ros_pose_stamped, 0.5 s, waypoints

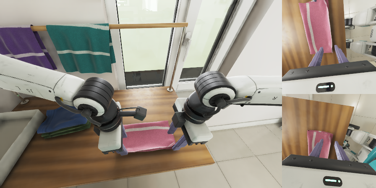R 341 -125 67, 4 11 -99, -99 -12 -6, 50. L 324 65 66, 7 -10 -99, -99 -13 -5, 50. Base. Head 0 42. Camera 154 0 468, 74 0 -67, 0 -100 0
right_pose: {position: {x: 0.3405, y: -0.1251, z: 0.0671}, orientation: {x: -0.747, y: 0.662, z: 0.021, w: 0.055}}
right_gripper: {position: 0.0500}
left_pose: {position: {x: 0.3241, y: 0.0646, z: 0.0664}, orientation: {x: 0.749, y: -0.660, z: 0.059, w: 0.015}}
left_gripper: {position: 0.0497}
base: {forward: 0.0000, left: 0.0000, turn_left: 0.000}
head: {pan: 0.000, tilt: 0.734}

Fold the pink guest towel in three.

right_pose: {position: {x: 0.3400, y: -0.1176, z: 0.0407}, orientation: {x: -0.747, y: 0.662, z: 0.024, w: 0.052}}
right_gripper: {position: 0.0408}
left_pose: {position: {x: 0.3216, y: 0.0642, z: 0.0403}, orientation: {x: 0.749, y: -0.660, z: 0.054, w: 0.018}}
left_gripper: {position: 0.0406}
base: {forward: 0.0000, left: 0.0001, turn_left: 0.000}
head: {pan: -0.002, tilt: 0.733}
